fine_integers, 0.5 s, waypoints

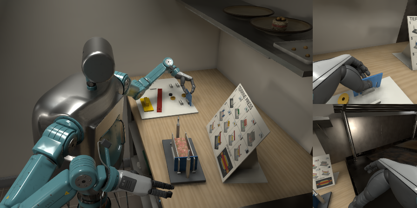R 420 -302 270, 20 74 -65, 97 -26 0, 96, tips 15 -12 123, 24 105 124, 6 106 125. L 343 662 82, 32 -56 -76, -87 -49 0, 14, tips 15 -32 124, 24 -61 125, 6 -61 125. Base. Camera 616 -894 893, -26 83 -50, 96 29 0
42020,-30219,27010,-19519,-15023,-9086,9600,1507,-1204,12307,2403,10546,12432,623,10629,12534,34297,66218,8189,23034,-13395,8404,1351,1508,-3226,12415,2398,-6065,12537,645,-6089,12512,0,0,0

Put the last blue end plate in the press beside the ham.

41991,-30273,26998,-19518,-15022,-9087,9600,1500,-1198,12309,2409,10549,12431,615,10630,12534,34297,66218,7789,23023,-13404,8400,0,1520,-4051,12419,2407,-5093,12553,648,-5104,12525,-14,4,2
